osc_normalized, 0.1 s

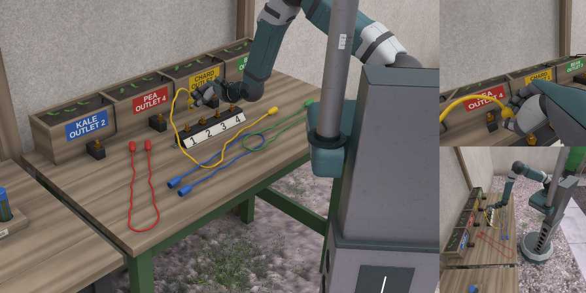R 420 539 975, -6 81 -59, 99 13 7, 15, tips 13 29 124, 23 59 126, 5 60 125. Base. Camera -1127 362 1783, 85 5 -53, 6 -100 1

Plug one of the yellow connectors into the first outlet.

[-0.018, 0.020, -0.001, 0.034, 0.034, -0.009, 0.99, 0.000, 0.000, 0.000, 0.000, 0.000, 0.000, 0.000, 0.000, 0.000, 0.000, 0.000, 0.000]
